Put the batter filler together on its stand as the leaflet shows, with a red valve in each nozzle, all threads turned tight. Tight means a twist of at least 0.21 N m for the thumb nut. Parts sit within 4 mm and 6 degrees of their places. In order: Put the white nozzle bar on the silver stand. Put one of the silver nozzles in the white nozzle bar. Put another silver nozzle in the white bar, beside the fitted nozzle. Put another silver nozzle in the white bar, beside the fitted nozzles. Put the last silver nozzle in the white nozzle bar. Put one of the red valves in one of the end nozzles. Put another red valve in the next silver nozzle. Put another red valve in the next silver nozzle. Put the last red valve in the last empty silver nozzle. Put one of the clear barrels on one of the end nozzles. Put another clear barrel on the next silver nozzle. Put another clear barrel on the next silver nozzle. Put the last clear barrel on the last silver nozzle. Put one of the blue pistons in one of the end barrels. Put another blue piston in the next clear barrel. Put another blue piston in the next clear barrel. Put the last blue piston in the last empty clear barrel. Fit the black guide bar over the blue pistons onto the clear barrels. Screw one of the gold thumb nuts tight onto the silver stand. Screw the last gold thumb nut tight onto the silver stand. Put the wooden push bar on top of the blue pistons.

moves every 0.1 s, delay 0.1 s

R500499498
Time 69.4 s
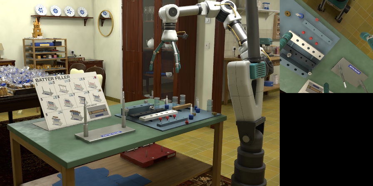C511 R537549662500600500435500424175t500404700i583548700m417548700e618472700

R500500498
hold
Re499498502
Re499495501
Re499492501
Re499491501
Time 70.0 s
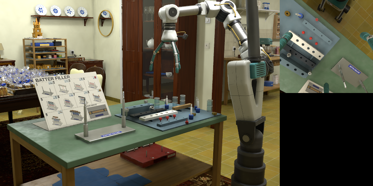C511 R537549662500600500435500424175t500404700i583548700m417548700e618471700

R500501499e498490502
Re498488502
Re498486501
Re497484501
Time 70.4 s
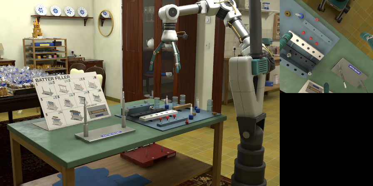C511 R537549662500600500435500424175t500404700i583548700m417548700e618468700

Re497483501
Re496482502
Re496481502
Re495481502
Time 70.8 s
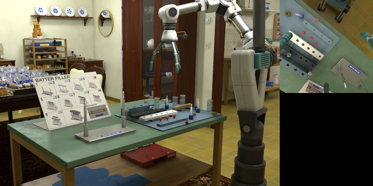C511 R537549662500600500435500424175t500404700i583548700m417548700e617462700

Re495481502
Re495482502
Re495482502
Re494483503
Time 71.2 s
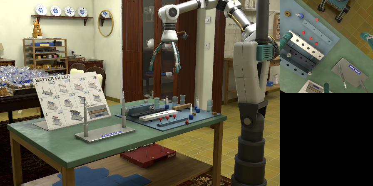C511 R537549662500600500435500424175t500404700i583548700m417548700e615456700

Re494482503
Re493482503
Re493482503
R500498498e493482503
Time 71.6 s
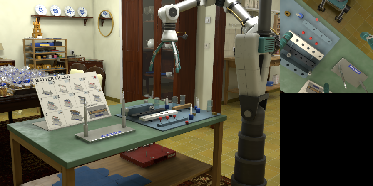C511 R537549662500600500435500424175t500404700i583548700m417548700e613450700

Re492482503
Re492482503
Re491482503
Re492485502
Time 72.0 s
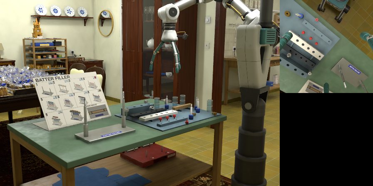C511 R537549662500600500435500424175t500404700i583548700m417548700e611444701

Re494488502
Re495491502
Re497493502
R501498498e497494502
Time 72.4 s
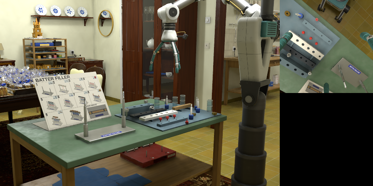C511 R537549662500600500435500424175t500404700i583548700m417548700e608439701

hold
hold
hold
hold
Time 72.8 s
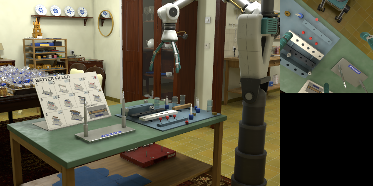C511 R537549662500600500435500424175t500404700i583548700m417548700e608437701

hold
B501506505
B504518514
B507533525
B509546535
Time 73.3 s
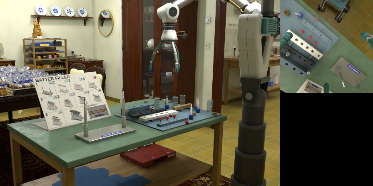C511 R535548660500600499436499423175t500404700i583548700m417548700e603437699

B510555542
B511560547
B512560548
B511556545
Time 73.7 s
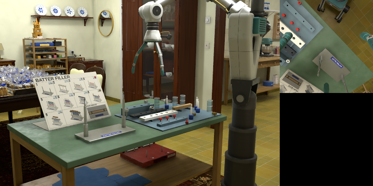C511 R511549632500600500446500416175t500404700i583548700m417548700e574437678

B510548539
B508537530
B505523519
B502509508
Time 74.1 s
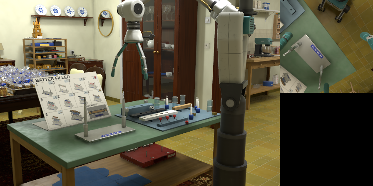C511 R491549603501600501456501410175t500404700i583548700m417548700e551437660

hold
hold
hold
hold
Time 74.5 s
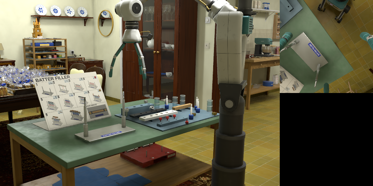C511 R490548603500600500457500410175t500404700i583548700m417548700e549437660

hold
hold
hold
hold
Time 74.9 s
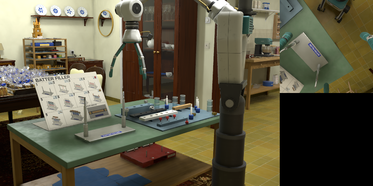C511 R490549602500600500457500410175t500404700i583548700m417548700e548437658

hold
R501499499 B500500500
hold
R501499499499498500500
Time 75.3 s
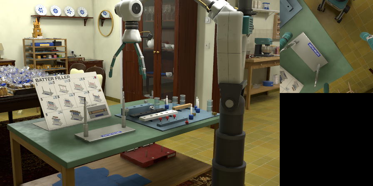C511 R490549602500600500457500410175t500404700i583548700m417548700e548437658

R502500501498496499500e500509513
R504501504497492499500e501516523
R506502509495489499500e503524533
R507503513494486500500e506532541
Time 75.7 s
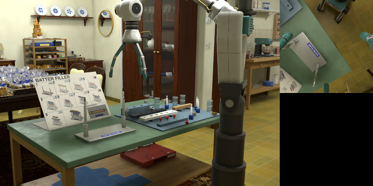C511 R490549602501600498460499408175t500404700i583548700m417548700e548439660

R508504519493484500500e510539548
R508506526493482501500e514546554
R508508534493481502500e519553557
R508511542493481503500e526559559
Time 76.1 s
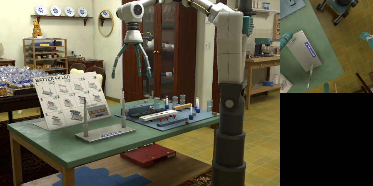C511 R493550607502600491476492403175t500404700i583548700m417548700e551450674

R509514551494482504500e534564559
R512518560496483505500e542564556
R515521569498485506500e549564551
R520524576500487506500e557561546
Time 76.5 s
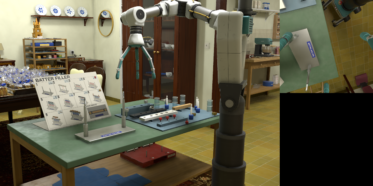C511 R495554622500599484497484401175t500404700i583548700m417548700e560469693

R525527581503489505500e562559540
R530528583505491503500e566552534
R535528583507492502500e564544526
R539526580509494500500
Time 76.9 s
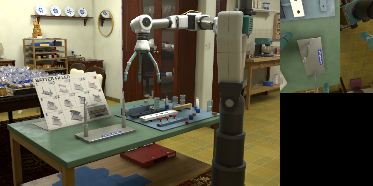C511 R502563647497599484511485402175t500404700i583548700m417548700e578487706

R541523574509495499500
R541519566509497498500e554525509
R538516557508497498500e548524506
R533512546508498497500e540521504
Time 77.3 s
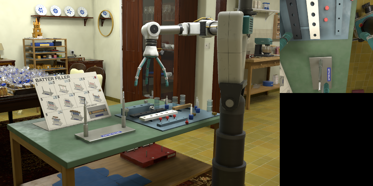C511 R514571672497600492517493402175t500404700i583548700m417548700e598496712

R525508534
R517504520
R509501509503500499500
hold
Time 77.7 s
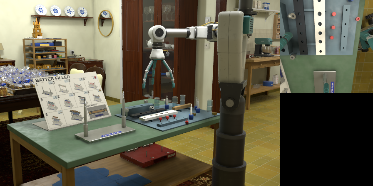C511 R523574686500600498519499402175t500404700i583548700m417548700e608501713

hold
hold
hold
hold
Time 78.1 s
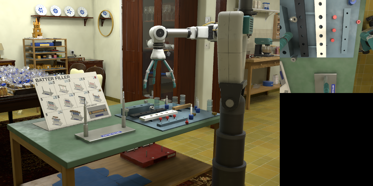C511 R524574687500600500519500402175t500404700i583548700m417548700e609501713

hold
R500498496
hold
hold
R501498498
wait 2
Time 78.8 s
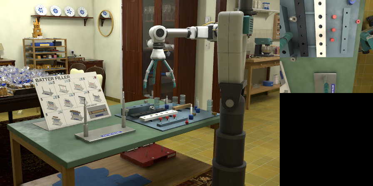C511 R524574686500600500519500402175t500404700i583548700m417548700e608501713

hold
R500494498
R500490499500499500500t500503500i498499500m502499500
R501489500500496500500t500505502i493496503m507496503
R502493502500492500500t500518504i477487506m523487506
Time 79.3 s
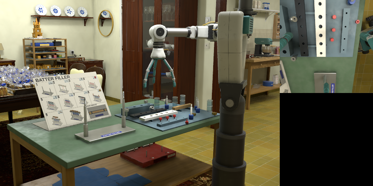C511 R524573686500600500519500402175t500406700i582547700m418547700e608500713

R504506504500489500500t500503499i498499499m502499499
R505520507500487500500t500504498i499500497m501500497
R506531508500487500500t500504497i501501495m499501495
R506536509500486500500t500510499i494496498m506496498
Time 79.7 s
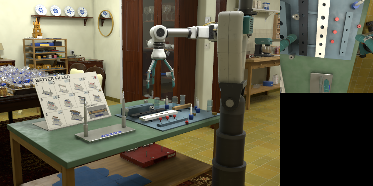C511 R525575688500600500531500405158t500414700i574543700m426543700e609501713

R506537508500486500500t500511500i491494500m509495500
R506538508500486500500t500512500i489494500m511494500
R505539508500486500500t500512500i489494500m511494500
R505539509500486500500t500512500i490494500m510494500
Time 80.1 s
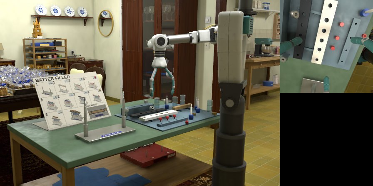C511 R527587691501600500545499411127t500430700i561535699m439536699e612504713

R506539509500486500500t500512500i489494500m511494500
R506538509500486501500t500512500i489494500m511494500
R505539507500486501500t500512500i489494500m510494500
R505540506501487501500t500506500m507496500e501509499
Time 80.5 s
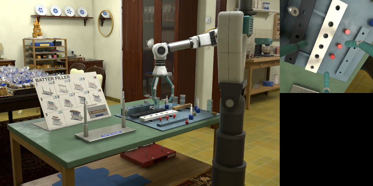C511 R528600694501600499558499418096t500446699i547528699m453528699e612507712

R503537503t500520498i475485497m525485497e497508499
R502531501t500502500i498498500m503498500
R501520500500498500500
hold
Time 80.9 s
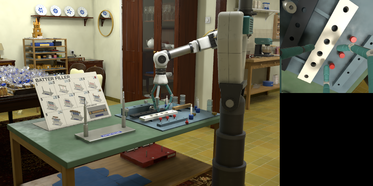C511 R529612696500600500565500424067t500458699i534519699m466520699e612510712

R500503499
Ri501501500
hold
hold
R501506499
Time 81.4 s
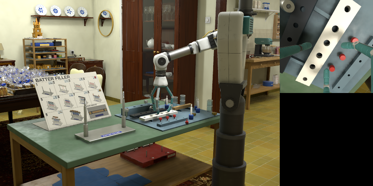C511 R529614696501600499566499425081t500453700i541523699m460524699e611511712

R501513499
R501518499
R501518499
R500513498
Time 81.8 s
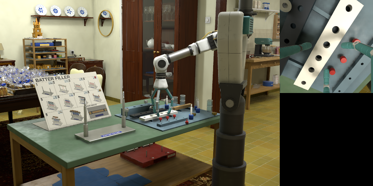C511 R529618696501600499566499425081t500453700i541524699m460524699e610512711

hold
hold
Rt500503500i498499500m502498500
R501499499t500505500i496498500m504497500
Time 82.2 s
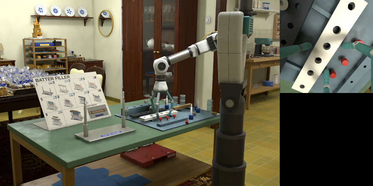C511 R529621696501600499566499425081t500453700i541524699m460524699e610514711

Rt500505500
Rt500505500i496498500m504498500
Rt500505500i496497500m504498500
Rt500505500i496497500m504498500
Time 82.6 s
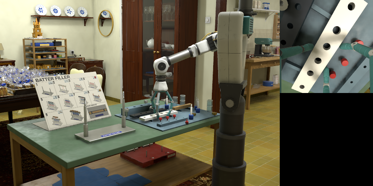C511 R529621696501600499566499425070t500459700i537521699m464520699e610514711

Rt500499500i496498500m504498500
Rt500499500i496498500m504498500
Ri496497500m504497500
Ri496497500m499500500
Ri496497500
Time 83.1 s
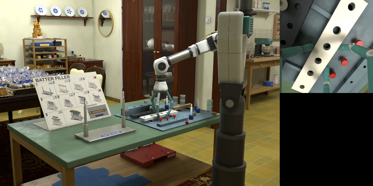C511 R529621696501600499566499425062t500459700i531518700m469518700e610514711

Ri496497500
Ri496497500
Ri495497500
Rt500504499i495496498m505497499
Rt500510498i489493497m512493498
Rt500515497i484489495m518490496
Rt500515497m514491496
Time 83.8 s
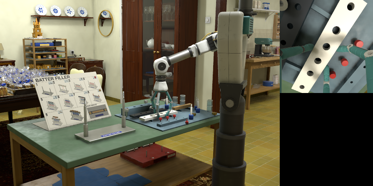C511 R529621696501600499566499425057t500460699i526517699m471518699e610514711

Rt500518497i488487496m510490497
R500495498t500517497i491486496m505490498
R500491498m504489498
R500483499i492485496m504488498
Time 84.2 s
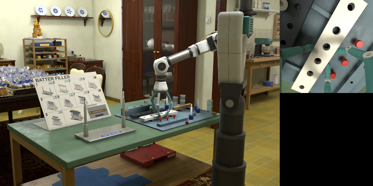C511 R529621696501600499566499425049t500461699i520517698m478517698e610514711

R501478499i493485497
R501480499
R500486498i495484497m504489498
hold
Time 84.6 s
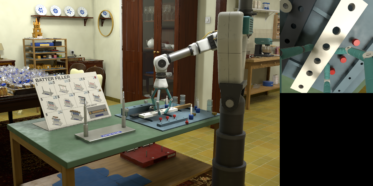C511 R529616696501600499566499425049t500460699i520516698m477515698e611512712

hold
Ri495484497m502489498
hold
R501495499
R500480498i496485497m501489499
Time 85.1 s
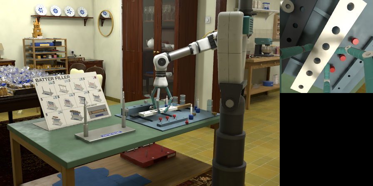C511 R529614696501600499566499425049t500459699i521515698m477515698e611512712

R499462497
R497449495
R495444493
R492445490
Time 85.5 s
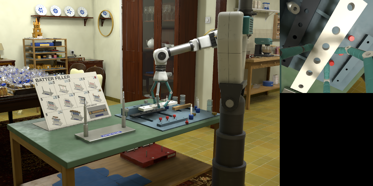C511 R528604696500600500566499425049t500459699i521515698m477515698e612509712

R489448487
R486451484e488487501
R483454481e485487501
R479457478
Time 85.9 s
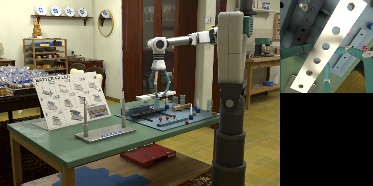C511 R525588692500600499566499425049t500459699i521515698m477515698e611505712

R476460475
R472464470
R468468467
R463473462
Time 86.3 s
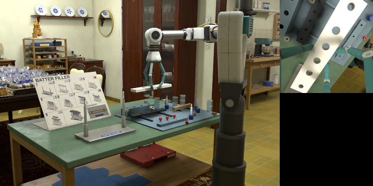C511 R517576685500600499566499425049t500459699i521515698m477515698e602502712

R460477458
R456481455501500501500
R453485452m501488498
R451489450e442495479
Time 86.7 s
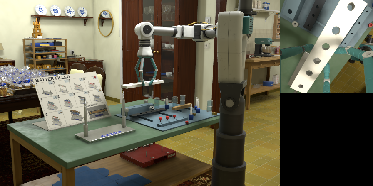C511 R504570672500600500566499425049t500459699i521515698m477515698e586501709

R449491448
R448492447
R448492447
R449492447
